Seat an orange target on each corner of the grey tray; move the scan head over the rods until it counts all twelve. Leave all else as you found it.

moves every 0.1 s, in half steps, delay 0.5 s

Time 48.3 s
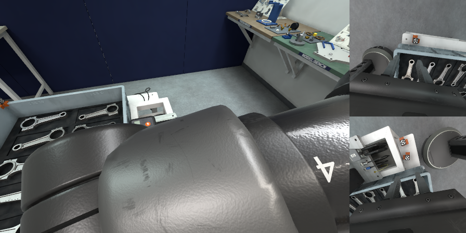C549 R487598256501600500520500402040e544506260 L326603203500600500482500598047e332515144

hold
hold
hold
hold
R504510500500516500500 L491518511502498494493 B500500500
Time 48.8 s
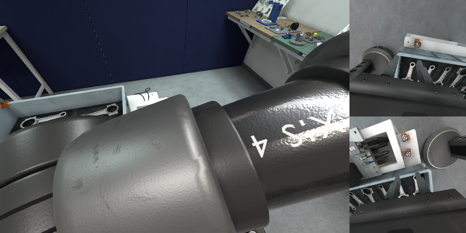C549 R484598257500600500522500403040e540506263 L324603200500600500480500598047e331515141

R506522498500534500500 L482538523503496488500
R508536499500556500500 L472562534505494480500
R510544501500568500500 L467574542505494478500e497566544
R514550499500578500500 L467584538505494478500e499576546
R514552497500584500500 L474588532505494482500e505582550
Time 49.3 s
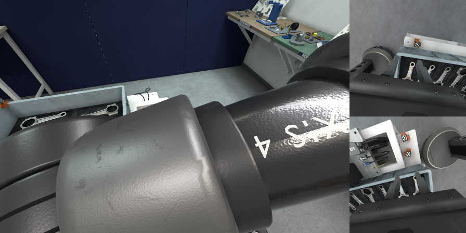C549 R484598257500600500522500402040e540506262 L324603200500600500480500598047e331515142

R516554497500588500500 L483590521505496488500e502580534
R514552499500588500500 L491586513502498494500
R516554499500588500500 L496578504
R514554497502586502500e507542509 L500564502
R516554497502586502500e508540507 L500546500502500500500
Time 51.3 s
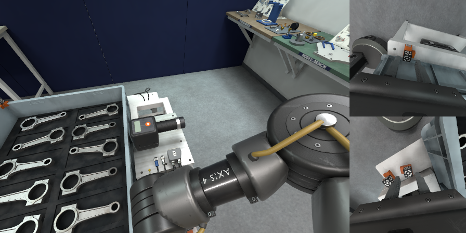C549 R493640256500600500400500501040e542539271 L316640211520598506474500597040e332546157

R498520500 L518510503
R498532498500502500500 L522524505
R500538498500502502500 L520534503498502500500
R500540498 L512540503
R500536502 L506538502
R500528500 L504532500
R500518500 L502522500
R500508500 L500512498
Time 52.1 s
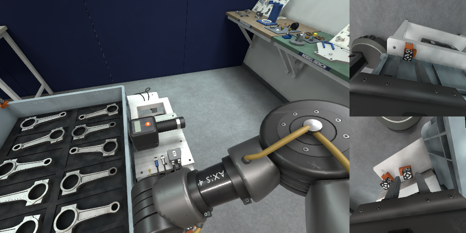C549 R492645255500600500400500502040e541541271 L319643211520598506474500597040e332547157

hold
L500500500
R500500498500500500460 L500500500502500500460
hold
hold
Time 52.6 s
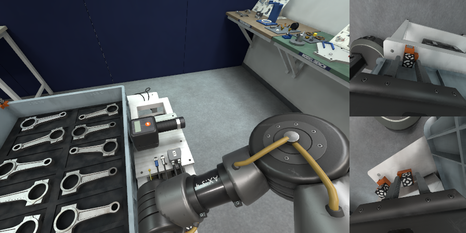C549 R492652256500600500400500503040e541548271 L320651212520598505475501597040e333552160

hold
hold
hold
hold
hold
R500480500e496480500 L500480500
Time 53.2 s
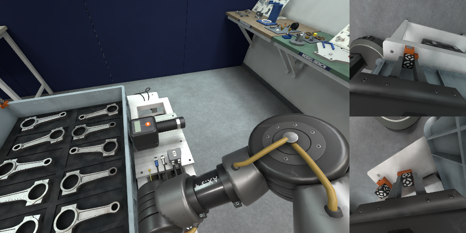C549 R492652255499600500400499503026e541548271 L320651212520598506475500597025e333553159

R500458500 L500458500
R500432500500496500500 L500432500
R500422498500490500500 L500420498
R498416496500478498500 L500408500e493438485
R495416492500462498500 L500404500498500500500e497434490
R491420487500442498500 L502404498498502500500
R489426483500426500500 L502406496498508500500
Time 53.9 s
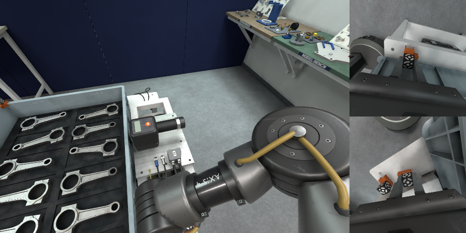C549 R492647255499600500400499502025e541545271 L320647212520598506475500597025e332550158

R487434481500416500500e489444489 L507418490500520502500
R485438479500414500500 L511432483500534504500
R480448473500412500500 L518450473499554508500
R474460464500412500500 L520464467499568510500
R469476456500410500500 L524474466501580510500
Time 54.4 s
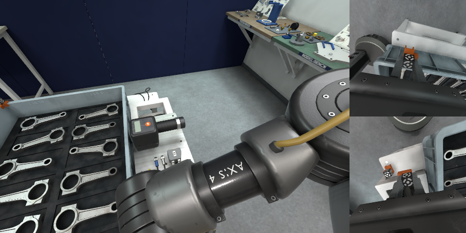C549 R491627254500600500404500472025e542530270 L320625211520598505476500597025e331536154

R463488449500410498500e438484496 L524476464501584510500
R462496443500412498500e430486493 L524478464503584510500e500460472
R462502443500418500500e428492493 L524478464505584508500e500462466
R465506450498428500500e438500494 L524480464507586509500
R473508460498442500500 L526478466508584507500
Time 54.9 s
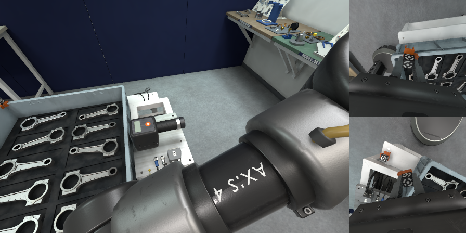C549 R486615247500600500446500416025e538519267 L324611206515599499515499599025e331525151

R482510475500460500500 L524480470508576507500
R489510485500476502500 L522482475506564504500
R496508494 L515488481506548502500
L511492489504532500500
R500500500500500500500 L506496494502516500500
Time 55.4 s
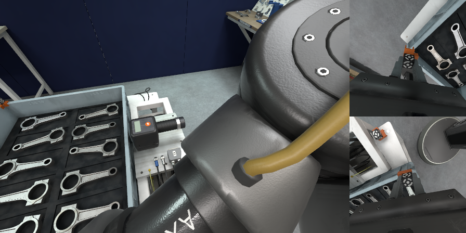C549 R478615235500600500511500401025e522516266 L329606198504600496576500565025e331516144

hold
hold
hold
hold
R502510500
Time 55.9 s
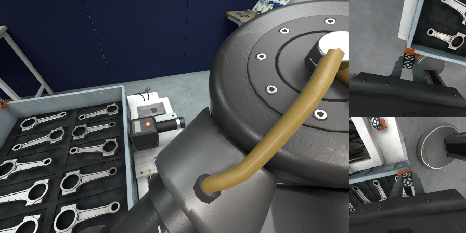C549 R476616232500600500526500403025e518518266 L333603193500600500596500527025e330513135

R504518498500498500500
R504528498
R504532498
R502532500
R502528500
R500520500502500500500
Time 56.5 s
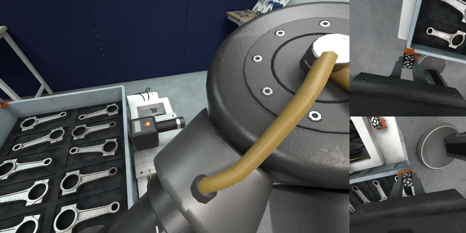C549 R476617232500600500526500403025e517519266 L334603193500600500597500526025e330513135

R500514498
R500506500
R500502500
hold
hold
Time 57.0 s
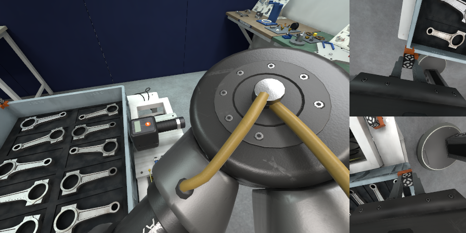C549 R476624232500600500527500404025e516525267 L334603193500600500597500526025e330513135

R500504500500500500522
hold
hold
R500500500
hold
hold
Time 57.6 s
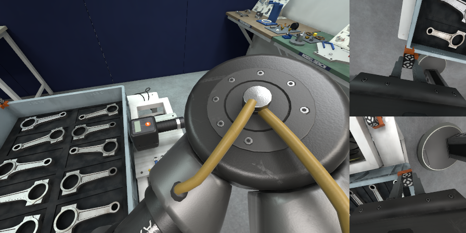C549 R476625232500600500527500404025e515527267 L334603193500600500597500526025e330513135

R500488500 L500502498494500498500
R500470500 L502506498484500495500
R502452502500502500493e511452491 L502518498474500494500
R506440504500508500500e521440489 L504532498472500494500
R509440509498522500500 L504546498476500494500
R515450513498538500500 L502552498486500495500
R523468520500556500500 L500548498494500498500
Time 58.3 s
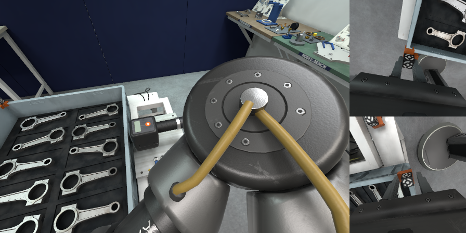C549 R476625231500600500527500404047e515527267 L334603192500600499597500526025e330513135

R530488524500570500500 L500538498
R536500528500580500500 L500522500
R540506531500586500500e552502503 L502510500
R540508531500588500500e550502503 Le504494504
R538510529500588500500e546506501
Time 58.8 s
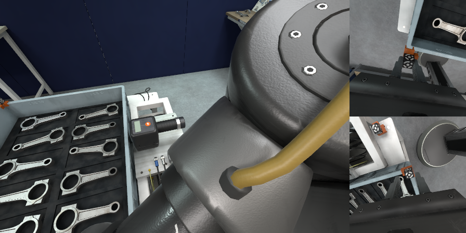C549 R478613233500600500514500401040e521515265 L334611192506598481596500526025e333516150

R536514528500588500500e546514503
R534518530500588500500e546518503
R532522528500586500500e542520503
R532524526500586500500e540522503
R532526526500588500500e540526503
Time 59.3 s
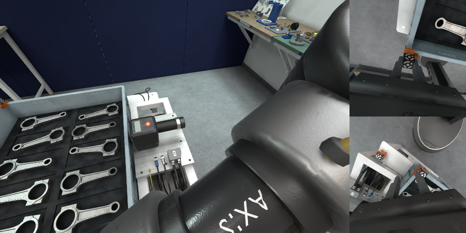C549 R486612240500600500451500413040e533515266 L334616192506598480596500526025e333519151

R532526526500590500500e538522501
R532526526500588500500 L500500500
R532526526500586500500
R532526528500586500500
R532526526500588500500
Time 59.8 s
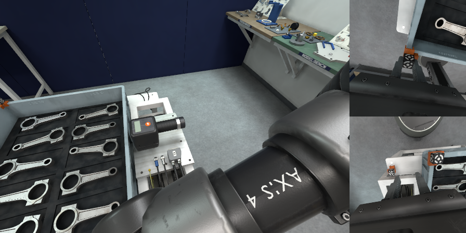C549 R494617246500600500406500467040e544519267 L334616192506598480596500526025e333519151

R532526524500586500500e532520496
R532528526500586500500e532518494
R530532524500580500500
R527540522500570500500
R519546515500554500500
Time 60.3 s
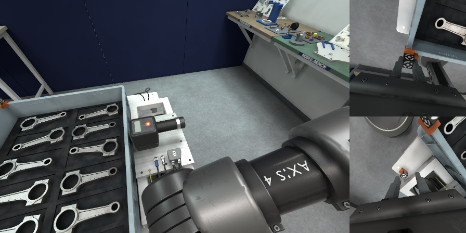C549 R502623253500600500408500539040e554525267 L334616192506598480596500526025e333519151

R513550511500536500500
R508544505500520500500e506542502
R504534502e502536502
R500522500e500526502
R500510500e502514500
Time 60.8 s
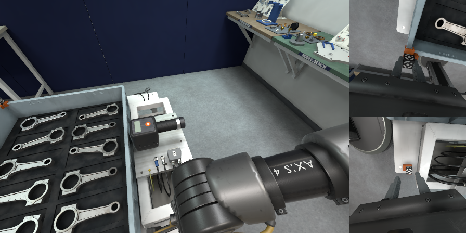C549 R509630259500600500453500588040e562531266 L334616192506598480596500526025e333519151

hold
hold
hold
hold
hold
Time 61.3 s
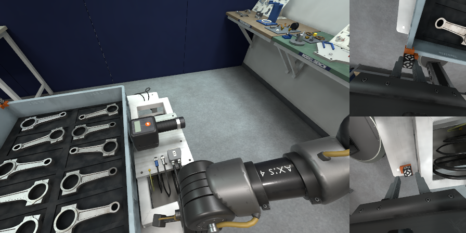C549 R511640260500600500469500595040e563539266 L334616192506598480596500526025e333519151

R498514500 L500508500
R498530500 L500518500
R500544502500502498500 L500528502
R500548502 L500532502
R500540500 L500532502e494532506
R500530500 L500528500e494530504
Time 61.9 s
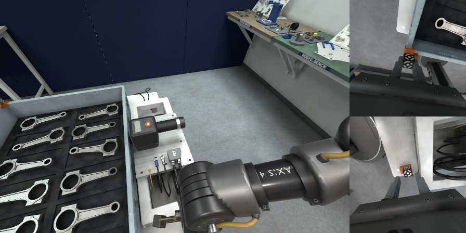C549 R511640260500600500469500595040e563540266 L334616192506598480596500526025e333519151

R500514500 L500522498e496524504
L500514498500500502500e498512502
L500506500
hold
hold
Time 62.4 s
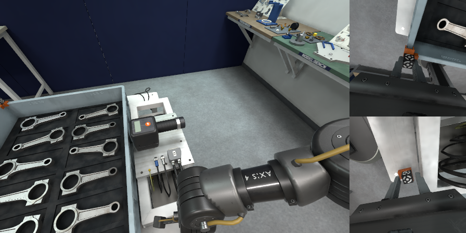C549 R511650260501600500470500595040e561546267 L334622192506598480597500526025e332523153

hold
R498500500500500500460
hold
hold
hold
hold
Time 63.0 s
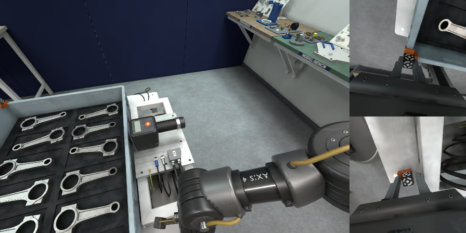C549 R511651260501600500470500595040e560548267 L334625192505598480596500526025e332526153

hold
L500506500498500500522
hold
hold
hold
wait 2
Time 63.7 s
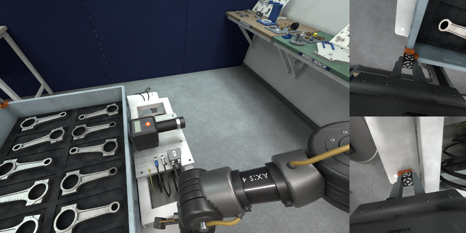C549 R511651260501600500470500595025e560548267 L334625192505598480596500526025e332526153

R502490500 L500488500
R500470500 L500472500
R500448500500498500500 L502452502502500500500
R500430502500494500500 L510438507
R500426506500482500500 L523436518502496500500
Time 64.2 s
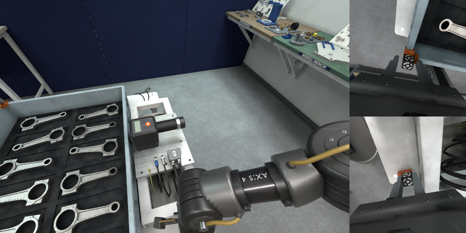C549 R511651260501600500470500595025e560548267 L334626192505598479596500526047e332527154

R497430512500468500500e506448494 L540442535504494500500
R495440520500450500500e504452494 L559454552506492502500
R492452528500434500500e500460496 L576470569508490503500
R490462531500422500500e494470498 L589480578510486503500
R490468533500414500500 L595484584510486503500
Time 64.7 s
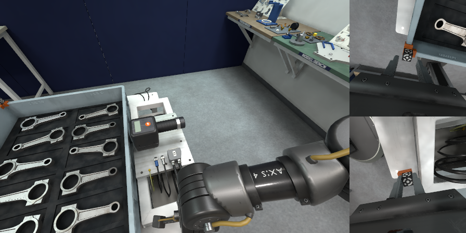C549 R511641261500600500467500595025e562542267 L335616193505598480596500526047e332522152

R490470535500412500500 L597486585510486503500
R490470535500412500500 L597488585512486505500
R490468533500412500500 L597486585512486505500e553488570
R490470533502412500500 L595486582510486505500
R490468535502410500500e482472499 L589486580510488503500
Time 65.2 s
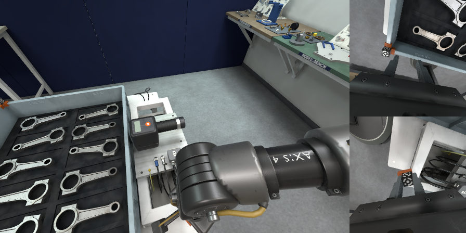C549 R509629266500600500426500568025e563532266 L352607208505599487594500535047e337517159

R490470533500410500500e480472499 L579490571510488503500
R488468533500412500500e484468497 L561492554508490503500
R490468533502412500500 L542494537506494502500
R490468533502410500500 L525496522
R490470533500412498500 L511498509502498500500
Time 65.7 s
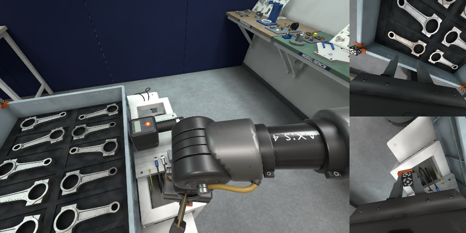C549 R507621274500600500400500501025e561527265 L375604228502600495589501545047e349515176

R490468535500410498500
R490468533500412500500
R490468533500410500500e480470495
R490470533500412500500e478474497
R490472533502416500500e482488501
